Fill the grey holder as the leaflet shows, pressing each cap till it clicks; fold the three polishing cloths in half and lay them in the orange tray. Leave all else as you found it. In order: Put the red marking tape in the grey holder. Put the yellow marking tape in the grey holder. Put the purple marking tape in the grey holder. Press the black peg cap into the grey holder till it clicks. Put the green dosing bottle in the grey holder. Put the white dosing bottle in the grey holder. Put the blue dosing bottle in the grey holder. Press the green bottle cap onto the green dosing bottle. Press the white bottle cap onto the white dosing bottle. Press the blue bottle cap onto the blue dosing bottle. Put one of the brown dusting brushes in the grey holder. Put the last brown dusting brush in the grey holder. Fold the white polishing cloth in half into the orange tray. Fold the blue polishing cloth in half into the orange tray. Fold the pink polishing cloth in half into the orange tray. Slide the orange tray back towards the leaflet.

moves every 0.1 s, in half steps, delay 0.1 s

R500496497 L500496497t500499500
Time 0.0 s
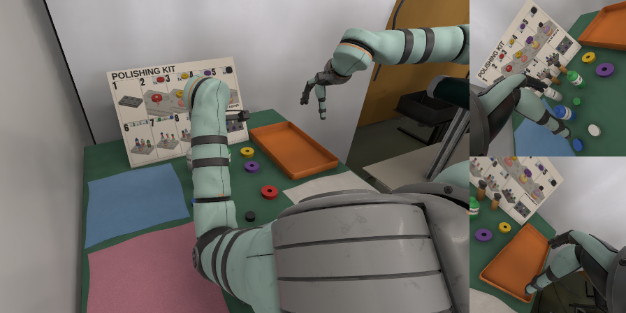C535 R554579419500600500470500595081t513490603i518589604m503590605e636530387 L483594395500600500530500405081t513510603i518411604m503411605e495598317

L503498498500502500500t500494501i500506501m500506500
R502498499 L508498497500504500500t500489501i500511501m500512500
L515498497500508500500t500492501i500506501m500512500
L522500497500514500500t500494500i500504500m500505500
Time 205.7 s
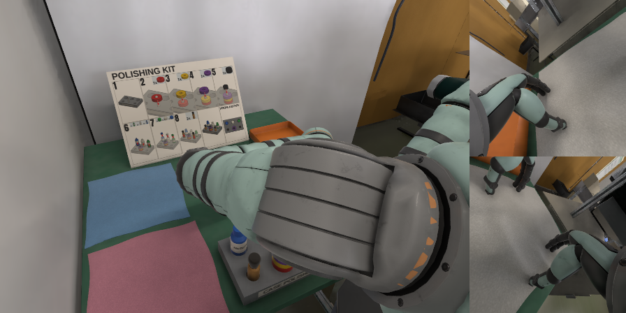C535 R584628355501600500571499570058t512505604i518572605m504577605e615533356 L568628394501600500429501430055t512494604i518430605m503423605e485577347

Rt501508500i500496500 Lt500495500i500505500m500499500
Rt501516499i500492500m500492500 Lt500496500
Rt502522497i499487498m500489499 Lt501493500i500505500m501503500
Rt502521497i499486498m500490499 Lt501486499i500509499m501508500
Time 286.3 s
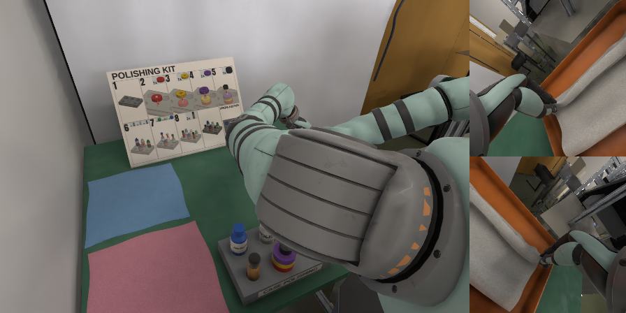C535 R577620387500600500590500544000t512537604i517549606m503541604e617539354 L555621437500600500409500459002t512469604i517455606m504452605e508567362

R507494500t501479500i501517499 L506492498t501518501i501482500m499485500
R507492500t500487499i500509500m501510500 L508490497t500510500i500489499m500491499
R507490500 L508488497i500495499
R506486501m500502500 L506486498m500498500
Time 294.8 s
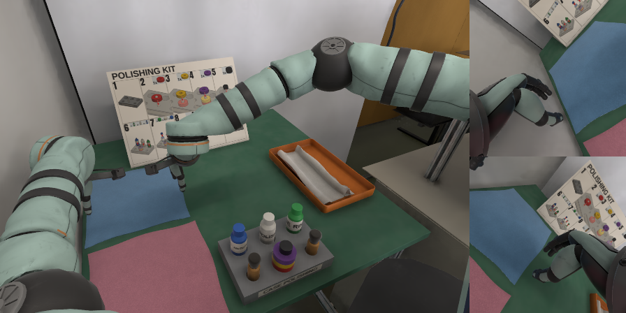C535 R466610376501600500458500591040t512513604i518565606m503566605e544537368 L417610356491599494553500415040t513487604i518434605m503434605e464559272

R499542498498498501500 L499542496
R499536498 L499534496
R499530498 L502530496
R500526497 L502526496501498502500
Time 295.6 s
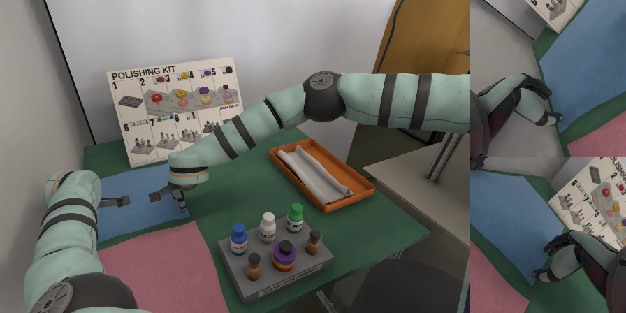C535 R464624375500600500456500590040t512513604i518565606m503566605e542547364 L416624356491599495554500416040t513487604i518434605m503434605e468564276

L505498497
L506496498
hold
hold
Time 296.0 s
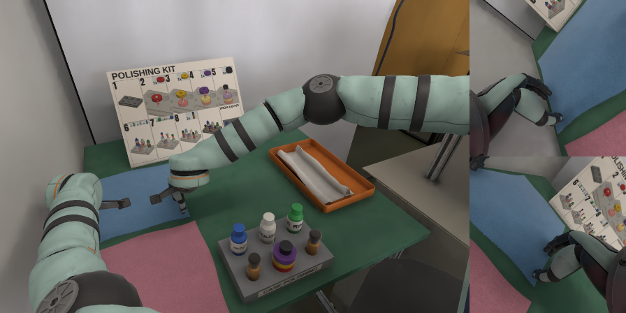C535 R464625375500600500456500590040t512513604i518565606m503566605e542548364 L416625356491599495554500416040t513487604i518434605m503434605e469565276

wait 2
L504494495
R502496499 L504494492
hold
R503496498 L505496497
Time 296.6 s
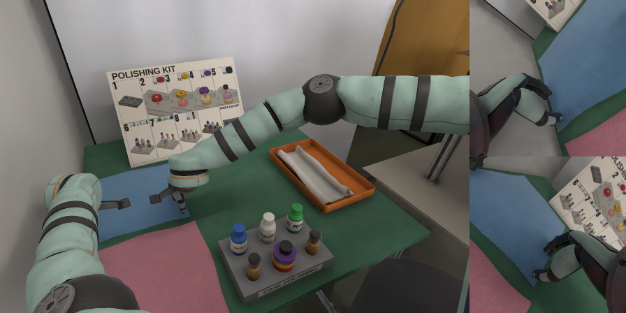C535 R464625375500600500456500590040t512513604i518565606m503566605e542548363 L416625355491599495554500416040t513487604i518434605m503434605e468565275

hold
hold
R504502499 L508500497
R504506499 L510504498
R504508499 L508506497
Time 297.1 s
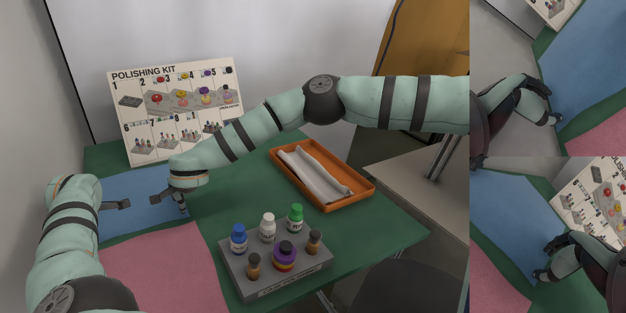C535 R464626375500600500456500590040t512513604i518565606m503566605e542549363 L417626355491599495554500416040t513487604i518434605m503434605e468565275

R504508499 L503506498
R503506498 L504504499
R503504498 L506502498
R504502499 L505502497
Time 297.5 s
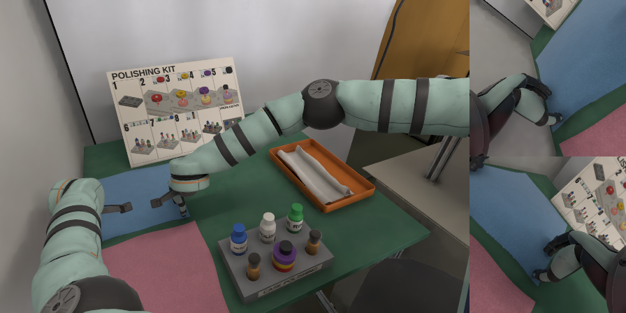C535 R464628375500600500456500590040t512513604i518565606m503566605e542550362 L417628355491599495554500416040t512487604i518434605m503434605e469566276

R504504499
hold
Li500501500
hold
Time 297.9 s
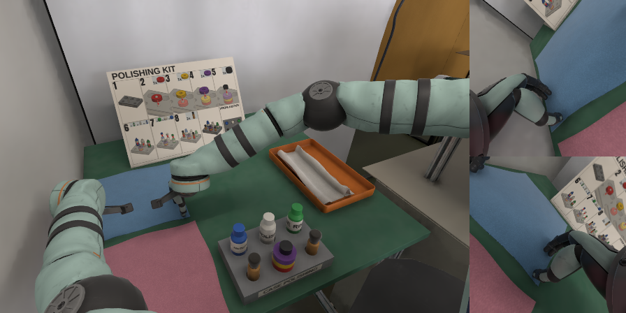C535 R464628375499600500456499590040t513513604i518566606m503566605e542550362 L417628355491599495554501416040t512486604i518434605m503434605e469566276

hold
Rt500505500i500495500m500495500 Lt500495500i500505500m500505500
hold
Ri500494500 Lm500505500
Rt500505500i500494500m500495500 Lt500495500i500505500m500505500
Rt500505500i500498499m500495500 Lm500505500
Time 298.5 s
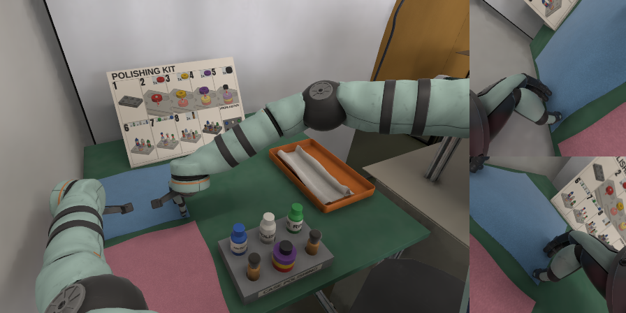C535 R464628375499600500456499590036t513514605i518565606m503561605e542550362 L417628355491599495554501416033t512484605i517435605m504440605e469566276

Rt500505500m500495500 Lt501495500i500505500m500505500
Rt500506500m500495500 Lt501495500m500505500
Rm500499500 Lt501495500i500506500m500505500
Rt500503499 Lt500495500i500501500m500505500
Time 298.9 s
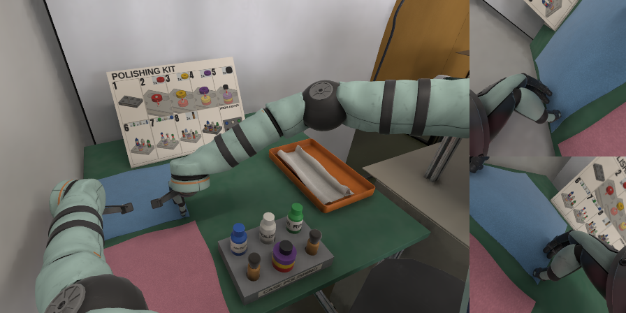C535 R464628375500600500456500590033t513515605i518563605m503559606e542550362 L417628355491599495554501416026t512480605i517436606m504446605e469566276

Rt501511498i500494500m500496499 Lt500494500m500505500
Rt501518496i500490499m500493498 Lt500494500m500505500
Rt502522494i499487497m500491497 Lt500494500m500505500
Rt501517495i499490497m500491498 Lt500497499m500506499
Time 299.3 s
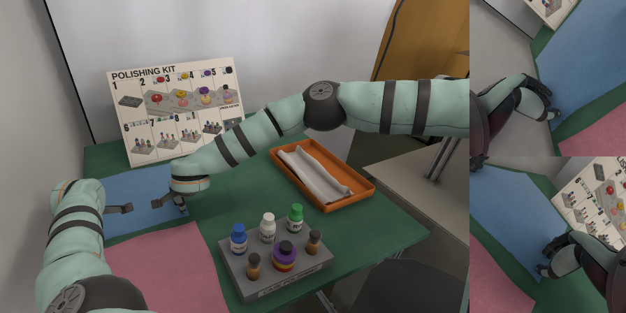C535 R464628375500600500456500590008t514533601i517553603m503554604e542551362 L417628355491599495554500416021t512478606i517436606m504453606e469566276

Rt501510497i500492498m500492499 Lm500506500
Lm500505500
Rt500505499i500495499m500494499 Lm500505500
R503500498t500506498i500494499m500493499 L502502496t501495499i500503499m500501499
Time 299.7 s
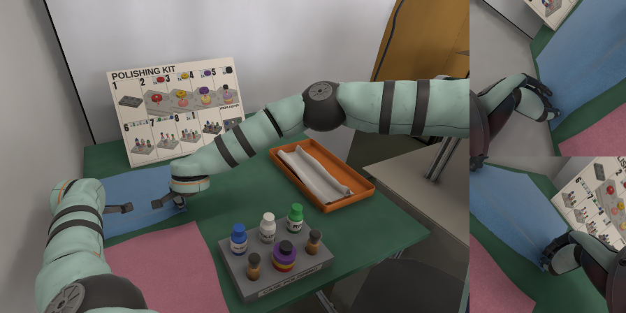C535 R464628375500600500456500590000t515537600i517550603m503549603e542551362 L417628355491599495554501416017t512477605i517436606m504460605e469566276

Ri500493498 Lt501487497i500508499m500502498
Rt500507497i500492498m501495499 Lt502480494i500513497m500504497
Rt500508497 Lt502480493i500514497m500505497
Ri499492498m500496499 Lt501487495i500512497
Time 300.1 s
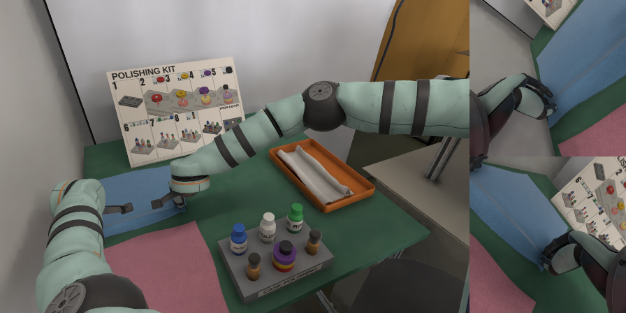C535 R464628375500600500456500590000t515537601i518549604m504546603e542550362 L417628355491599495554501416000t514461600i518445604m503462603e469566276

Rt500509497i499492497m500496499 Lt500493497i500508498m501504498
Ri499491497m500495499 Lm501503500
Rt500510496 Lt498511506i500498503m500498504
Ri500490497m500495498 Lt498509506i500498502
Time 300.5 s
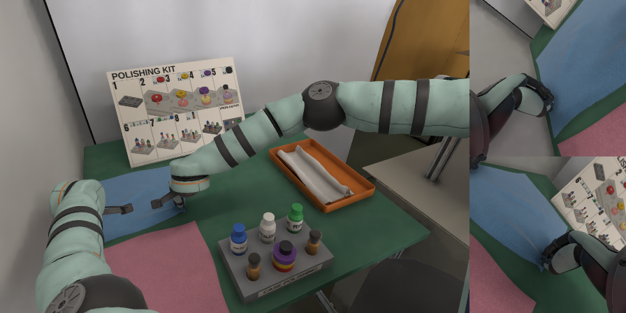C535 R464628375500600500456500590000t514537601i517549604m503546604e542550362 L417628355491599495554501416000t515458600i518449604m504465603e469566276

Rt501511496m500494498 Li500500502
Lt498501502i500502501
R502498499 L503498498t499498501i500503501
Ri499489496 L503498498t499497501i500505500m500499500
